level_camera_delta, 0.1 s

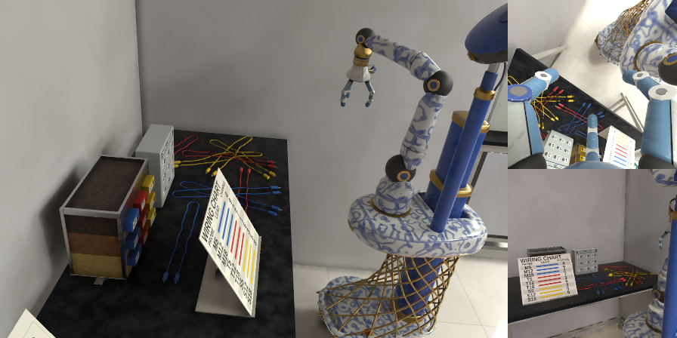R 451 642 1702, 0 100 0, 14 0 -99, 103, tips 0 -63 147, 50 29 147, -50 29 147. Base. Camera 990, 4 50 86, 100 -7 0

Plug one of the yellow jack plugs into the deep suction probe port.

R500500500500500500481t500508500i490494500m510494500
